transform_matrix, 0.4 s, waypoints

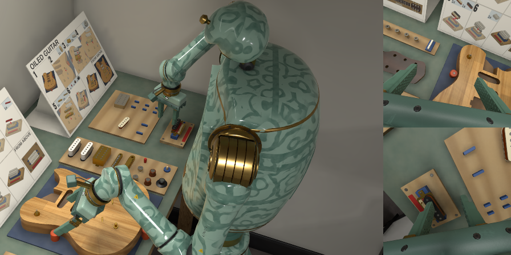R 244 -412 62, 0 -1 -100, 89 -45 1, 50. L 446 181 156, 65 0 -76, 0 -100 -1, 110. Base. Camera 125 1158 1341, 1 -77 -64, -99 -11 11
right matrix: 0.453 0.892 0.001 0.244 0.892 -0.453 -0.010 -0.412 -0.008 0.005 -1.000 0.062; gripper: 0.050
left matrix: 0.759 -0.003 0.652 0.446 -0.007 -1.000 0.004 0.181 0.652 -0.007 -0.759 0.156; gripper: 0.110
base: 0.000 0.000 0.000

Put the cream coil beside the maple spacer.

right matrix: 0.829 0.559 0.000 0.300 0.559 -0.829 -0.007 -0.411 -0.004 0.006 -1.000 0.058; gripper: 0.075
left matrix: 0.759 -0.003 0.652 0.446 -0.007 -1.000 0.003 0.181 0.652 -0.007 -0.759 0.156
